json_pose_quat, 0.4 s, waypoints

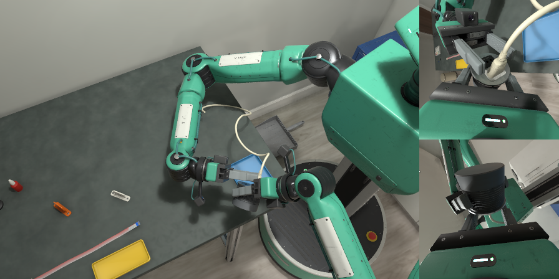R 427 -132 214, -64 76 10, -43 -25 -87, 52. L 465 -114 186, 42 -55 -73, -69 33 -65, 69. Camera 755 108 1067, -31 -41 -86, -79 61 -1
{"right": {"position": [0.427, -0.132, 0.214], "rotation": [0.610, -0.666, -0.063, 0.425], "gripper": 0.052}, "left": {"position": [0.465, -0.114, 0.186], "rotation": [0.057, -0.447, 0.814, -0.366], "gripper": 0.069}}

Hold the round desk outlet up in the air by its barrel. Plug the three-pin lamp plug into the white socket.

{"right": {"position": [0.447, -0.153, 0.216]}, "left": {"position": [0.465, -0.113, 0.187], "rotation": [0.056, -0.448, 0.813, -0.367], "gripper": 0.059}}
